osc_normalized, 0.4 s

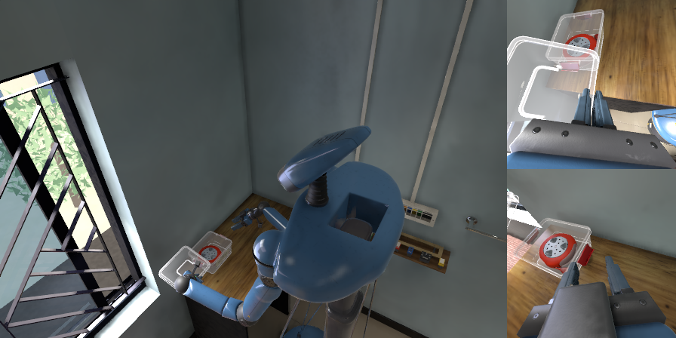R 646 -253 149, 69 43 -58, 53 -85 0, 51. L 579 147 150, 29 -63 -72, -94 -4 -34, 10. Base. Camera -312 838 1571, 48 -66 -58, -83 -55 -6

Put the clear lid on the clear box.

[0.000, 0.001, -0.039, 0.000, 0.000, 0.000, -0.09, 0.003, -0.037, 0.001, 0.000, 0.009, -0.007, 1.00, 0.000, 0.000, 0.000]
